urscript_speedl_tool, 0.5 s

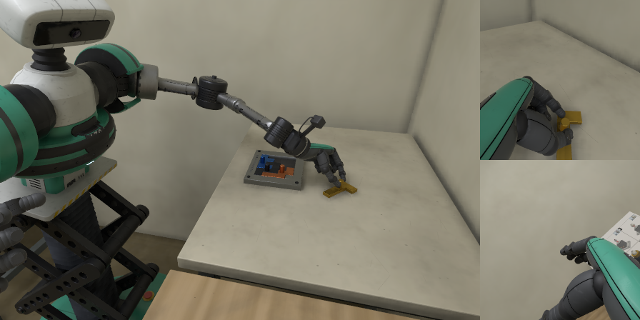R -208 179 230, 87 -16 47, 38 -40 -83, 96, tips 15 -12 123, 21 106 124, 4 106 125, -13 107 122, -28 104 102. L 271 443 709, 51 76 -41, -62 0 -78, 10, tips 15 -29 124, 16 -62 126, 6 -44 74, -10 -40 66, -21 -39 59. Base. Camera 475, 0 48 88, 100 0 0

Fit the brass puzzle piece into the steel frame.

speedl(in_tool([0.000, 0.000, 0.000, 0.00, 0.00, 0.00]), a=5) # right
rq_move(0) # right
set_thumb([0.000, 0.000, 0.000]) # right
set_index([0.000, 0.000, 0.000]) # right
set_middle([0.000, 0.000, 0.000]) # right
set_ring([0.000, 0.000, 0.000]) # right
set_little([0.000, 0.000, 0.000]) # right
speedl(in_tool([-0.001, -0.001, 0.002, 0.00, 0.00, 0.00]), a=5) # left
rq_move(249) # left
set_thumb([0.001, -0.004, 0.000]) # left
set_index([0.001, 0.009, 0.001]) # left
set_middle([0.000, 0.000, 0.000]) # left
set_ring([0.000, 0.000, 0.000]) # left
set_little([0.000, 0.000, 0.000]) # left
set_base([0.000, 0.000, 0.000])
